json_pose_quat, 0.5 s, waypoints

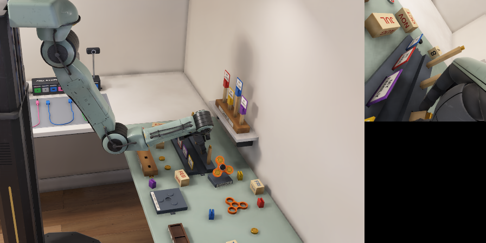R 636 114 832, 30 10 -95, -9 99 7, 4, tips 19 38 149, 21 71 150, 8 52 90, -13 49 79. Base. Camera 259 -1563 1945, 14 85 -50, 99 -13 6
{"arm": {"position": [0.636, 0.114, 0.832], "rotation": [0.154, -0.039, 0.986, 0.043], "gripper": 0.004, "thumb": [0.019, 0.038, 0.149], "index": [0.021, 0.071, 0.150], "middle": [0.008, 0.052, 0.090], "ring": [-0.013, 0.049, 0.079]}, "base": [0.000, 0.000, 0.000]}

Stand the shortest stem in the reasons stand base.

{"arm": {"position": [0.635, 0.114, 0.855], "gripper": 0.000, "thumb": [0.022, 0.060, 0.141], "index": [0.025, 0.049, 0.142], "middle": [0.008, 0.052, 0.083], "ring": [-0.013, 0.049, 0.073]}}
